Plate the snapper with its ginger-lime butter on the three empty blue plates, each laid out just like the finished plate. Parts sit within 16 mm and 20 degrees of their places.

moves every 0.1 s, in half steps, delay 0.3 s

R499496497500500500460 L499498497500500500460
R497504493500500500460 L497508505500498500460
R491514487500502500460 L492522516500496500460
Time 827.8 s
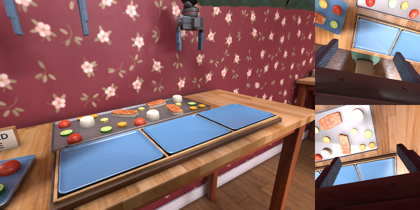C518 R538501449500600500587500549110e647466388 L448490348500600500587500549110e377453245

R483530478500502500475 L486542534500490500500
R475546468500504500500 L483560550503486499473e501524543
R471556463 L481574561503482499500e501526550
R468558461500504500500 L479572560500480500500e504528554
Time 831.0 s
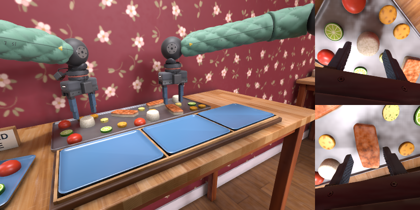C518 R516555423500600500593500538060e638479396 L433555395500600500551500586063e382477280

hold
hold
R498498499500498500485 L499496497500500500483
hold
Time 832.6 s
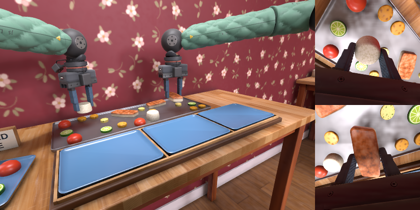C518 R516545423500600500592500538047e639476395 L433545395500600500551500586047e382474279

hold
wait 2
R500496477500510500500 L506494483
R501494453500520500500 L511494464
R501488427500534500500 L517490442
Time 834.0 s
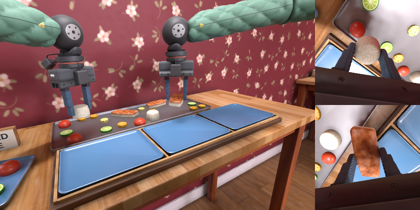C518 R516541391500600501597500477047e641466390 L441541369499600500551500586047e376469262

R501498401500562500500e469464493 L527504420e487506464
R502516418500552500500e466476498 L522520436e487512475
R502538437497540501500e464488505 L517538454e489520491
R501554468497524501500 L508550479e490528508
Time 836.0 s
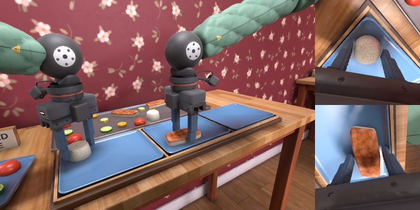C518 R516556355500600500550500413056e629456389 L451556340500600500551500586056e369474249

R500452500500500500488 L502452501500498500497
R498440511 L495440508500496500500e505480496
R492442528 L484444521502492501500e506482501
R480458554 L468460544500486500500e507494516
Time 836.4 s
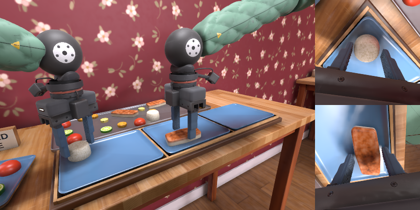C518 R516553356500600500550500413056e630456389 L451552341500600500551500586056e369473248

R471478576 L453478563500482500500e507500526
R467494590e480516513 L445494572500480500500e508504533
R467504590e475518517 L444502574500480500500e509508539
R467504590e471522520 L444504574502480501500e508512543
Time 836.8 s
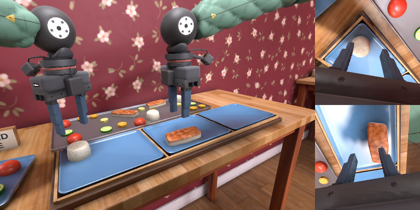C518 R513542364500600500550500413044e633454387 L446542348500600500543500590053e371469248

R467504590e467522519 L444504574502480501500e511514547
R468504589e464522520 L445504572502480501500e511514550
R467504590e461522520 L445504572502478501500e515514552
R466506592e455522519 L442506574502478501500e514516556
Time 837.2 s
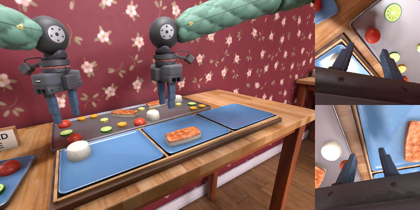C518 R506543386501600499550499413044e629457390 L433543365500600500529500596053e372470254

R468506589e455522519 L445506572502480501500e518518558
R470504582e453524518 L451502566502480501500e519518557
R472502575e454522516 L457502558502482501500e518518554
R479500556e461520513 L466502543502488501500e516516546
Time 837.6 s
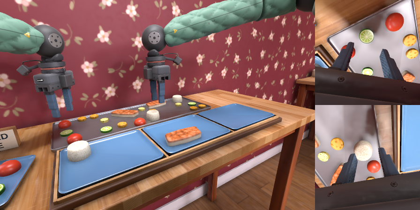C518 R499545406501600499550499413044e622460393 L421545382500600500513500599053e375472263

R488498535e469516511 L479498527502494501500
R493498515e476512508 L491496511
R499496502 L499496502
hold
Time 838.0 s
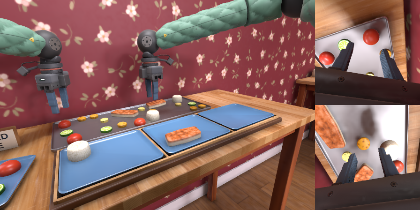C518 R493546421501600499550499413044e615463396 L412546394500600500501500600053e378473272

hold
R501518498 L501518498
R503540499 L501540498
R502558501 L500558500
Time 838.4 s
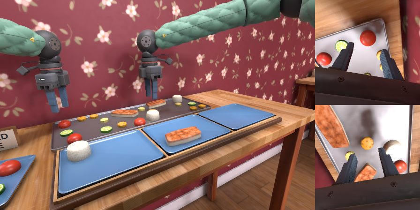C518 R493546423500600500550500413044e614464396 L411546395500600500501500600053e379473273

R502560501 L500560500500498500500
R501548498e481526512 L501546498
R502528497 L502528497
R502508497 L502510497
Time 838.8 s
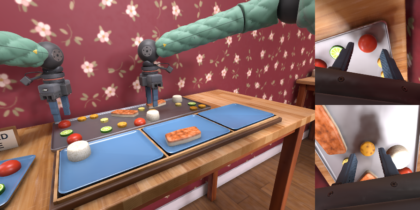C518 R493556423501600500550500413044e614468398 L411556395500600500501500600053e378477274

R502500497
hold
R501498498500500500487 L501498498500500500485
R500498500
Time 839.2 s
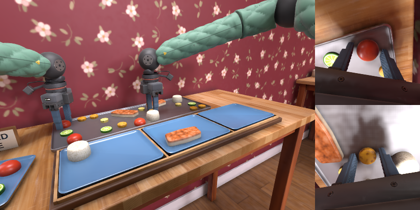C518 R493562423500600500550500413044e613470399 L411562395500600500500500600053e377481275

hold
hold
R501494498 L501494498
R501480498 L501478498
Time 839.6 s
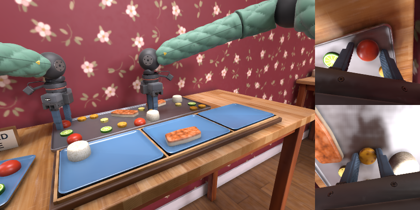C518 R493562423500600500550500413033e613470399 L411562395500600500500500600043e377481275

R501462498 L501460498e509492513
R500440496 L500442496e511480509
R500428496 L499430497
R501438498 L501438498
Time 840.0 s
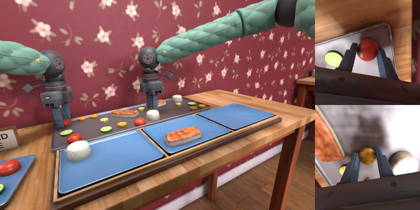C518 R493560423500600500550500413032e613470398 L411560395500600500500500600040e378480275

R500458500 L501456498
R500480500 L500480500
hold
hold
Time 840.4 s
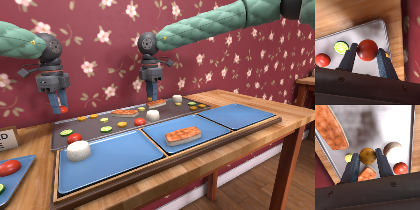C518 R493547423500600500550500413032e615465396 L412547395500600500500500600040e379474273

R500496496
hold
hold
L500496496
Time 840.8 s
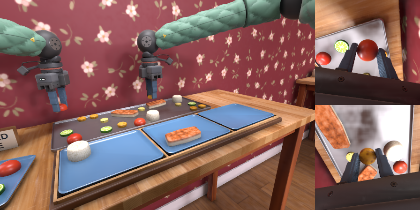C518 R493546423500600500550500413032e615465396 L411546396500600500500500600040e379474273

R500496496
R500496496
hold
hold
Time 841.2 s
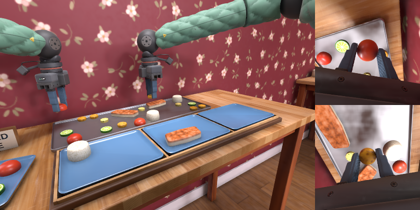C518 R493546423500600500550500413032e615464396 L411546395500600500500500600040e379474273

R519496493e503504502 L519496488500502500500
R541494488e525502497 L538494477
R566490482e551506494 L563490464500502500500
R585490478e570510490 L581488454500502500500
R594490474e580512486 L590488450500504500500
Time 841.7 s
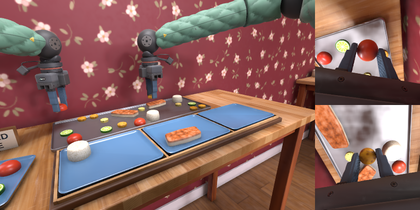C518 R494546422501600500550500413032e616464396 L413546394500600500501500600040e379473272

R595490472e583516484 L591490449500504500500
R591490475e580518482 L587490451500504500500
R593490476e582522478 L588492449498504499500
R591492475e580526477 L586492450498504499500
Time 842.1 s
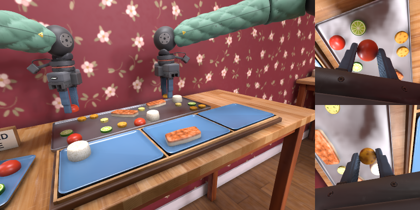C518 R512544417500600500550500413032e634464392 L429544385500600500503500600040e379470270

R592490473e581528473 L588490449
R594490471e581530468 L590490448501504498500
R592490470e582552471 L588490449501506498500
R591494472e584570472 L587494448e520484524
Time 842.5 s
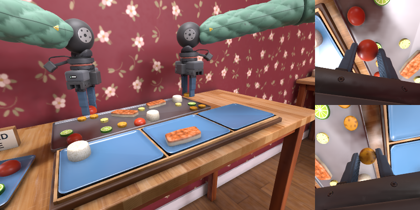C518 R532543412500600500550500413032e655468385 L448543374499600500506500600040e381465269

R589502475 L584500449498504499500e524486529
R571518481 L568518460e519498533
R553536484 L551538468e512512534
R526552488 L526554481e508526536
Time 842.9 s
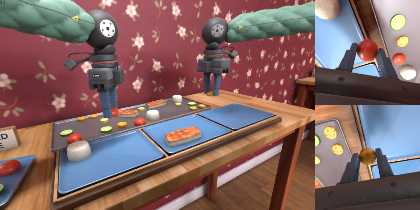C518 R553542406500600500550500413032e676480376 L468541363499600501509499600040e384460272

R508558495 L507562493500502500500e501532532
R498546499 L499550497e498526522
R499532497500500500508e494520510 L501532498501500498509
R500512496 L502512497
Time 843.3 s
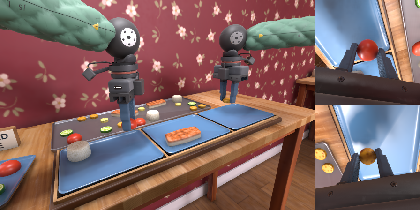C518 R565550402500600500550500413032e687489371 L480549356499600500510500599040e387461277

L500500496500500500500
hold
hold
hold
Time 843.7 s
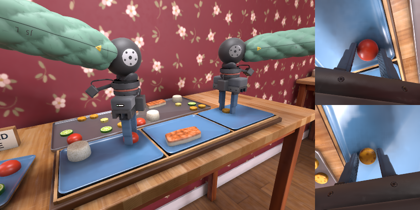C518 R565558403500600500550500413040e687493371 L480558356500600500511500599049e387464279

hold
hold
hold
R499474497 L499474497
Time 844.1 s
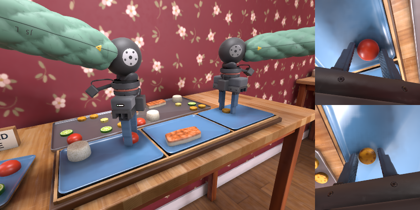C518 R565558402500600500550500413040e687493372 L480558356500600500511500599049e387464279

R498450499500500500522 L498450499500500500495
R495436504 L493436503500504500500
R488436511 L483436513500510500500e500484488
R475452529 L462452530500520500500
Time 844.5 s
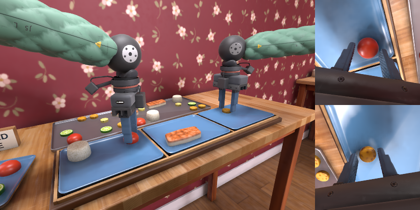C518 R565554403500600500550500413040e687493371 L480554356500600500511500599049e387463279

R460468548e449464532 L444470548500526500500
R451486564e436464538 L431488558500530500500
R448498569e432470540 L427500560500534500500
R448504569e430478541 L426504562500534500500
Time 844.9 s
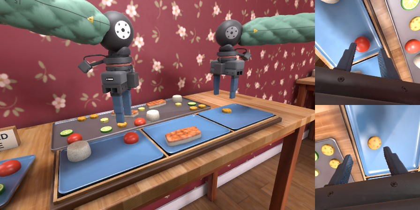C518 R561543408500600500550500413062e684488373 L474543361500600500522500598044e386460275

R449502567e430484541 L428502561502532501500
R448502569e425486540 L427504560502534501500
R448502569e422484538 L426504562502534501500
R448504569e423490537 L427506560502532501500
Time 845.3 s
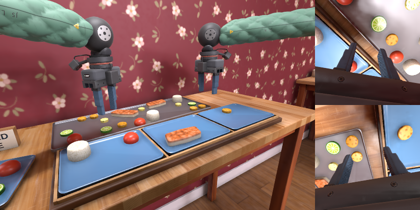C518 R550543424500600499550499413062e671481381 L459543376500600499545500589044e383467276

R446502570e420496537 L426504562502534501500
R446504568e416498537 L426504562500534500500
R449504567e415500534 L430502560500534500500
R453502560e423504529 L434502556502530501500
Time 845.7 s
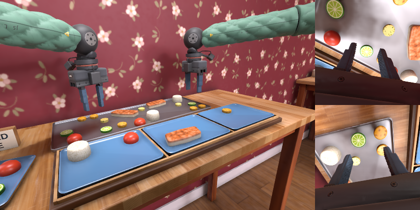C518 R538544440500600499550499413062e656478388 L442545390500600500566500575044e382473279

R461500551e429510526 L443502549502526501500
R469500537e441506519 L456500536502520501500
R481498523e455508515 L472498522502512501500
R490496508 L486496508502506501500
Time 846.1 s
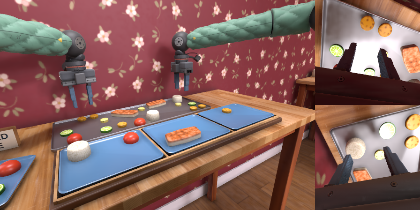C518 R528546455500600499550499413062e641477394 L427546404500600499582500557044e384478284

hold
R499496497 L499498497
hold
hold
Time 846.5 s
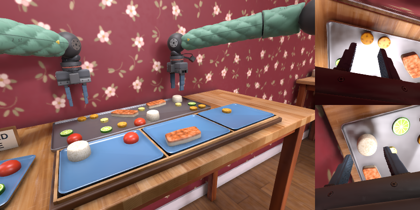C518 R524547460500600499550499413062e634477396 L422546409500600500587500549044e385481287

hold
hold
R499496497 L499498497
hold
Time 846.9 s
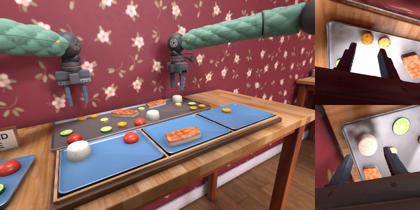C518 R524547460500600500550500413062e634477397 L422546409500600500587500549044e385481287

hold
R499514497 L499518497
R499532497 L499538497
R500548500 L499554497
R500552500 L499560497
R500542496 L499550497e504530519
R500522496 L499528497
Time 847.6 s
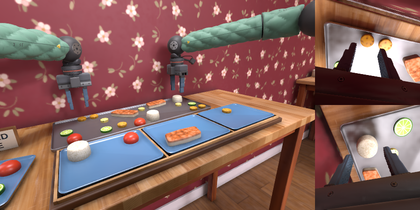C518 R524551460500600500550500413062e634479397 L422551409500600500587500549044e384483287

R500508496 L500514496
hold
hold
R498498499500500500483 L500512496497500501487
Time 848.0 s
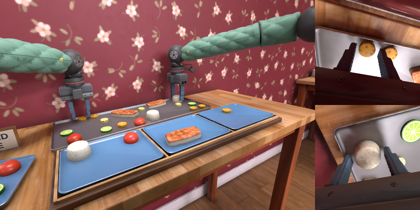C518 R524560460500600500550500413062e634483398 L422561409500600500587500549044e384487288

hold
hold
hold
R499492497 L500506496
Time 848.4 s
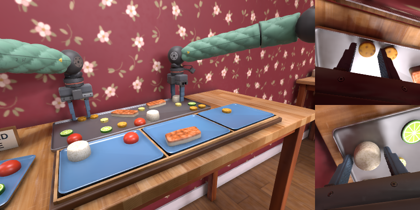C518 R524561460500600500550500413059e634483399 L422561409501600501587499550044e383488288

R501478498e485494502 L500492496499502502500
R501460498 L500472496
R500438496 L499442497
R500426496 L499426497
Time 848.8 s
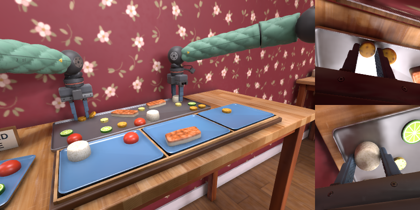C518 R524561460500600500550500413047e634483399 L422561409501600501587499550032e383488288

R500436496 L500436496
R498458496 L500458496
R498478499 L498480499
L498492499
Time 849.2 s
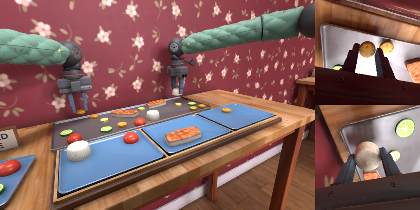C518 R524549460500600500550500413047e635478397 L422551409500600500587500549032e384484287

hold
hold
hold
hold
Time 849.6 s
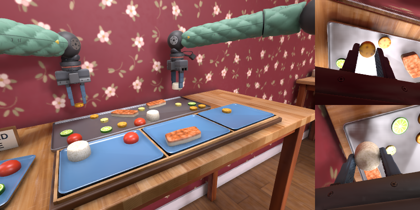C518 R524544460500600500550500413047e634477396 L422546409500600500587500549032e385482287

hold
hold
hold
R508494476e494498501 L514496478e502498504
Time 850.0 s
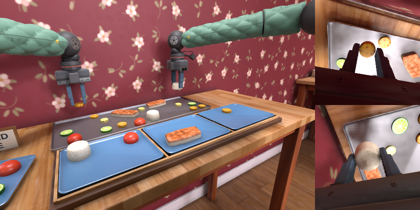C518 R524544460500600500550500413047e635477396 L422546409500600500587500549032e384481287

R517492454e515496495 L529492457
R529488428e535500489 L546488434
R536486409e547502485 L558488418
R538488401e551504482 L564490413
R538488401e549504481 L564490413
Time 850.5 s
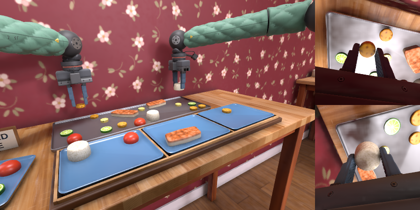C518 R527544454500600500550500413047e638476395 L426545403500600500587500549032e383479284

R538490401e548506480 L564492413
R539490404e546506479 L563490414
R541490401e546510479 L565490411
R541488401e543512480 L565490411
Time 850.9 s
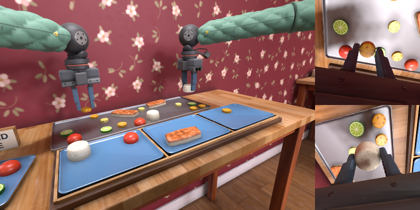C518 R535542432500600500550500413047e653475389 L440543384500600501587500549032e379475274

R538490401e543514480 L566492414
R536498405e538514481 L562496416
R532516419e530516486 L553516427
R524536439e518520495 L540536445
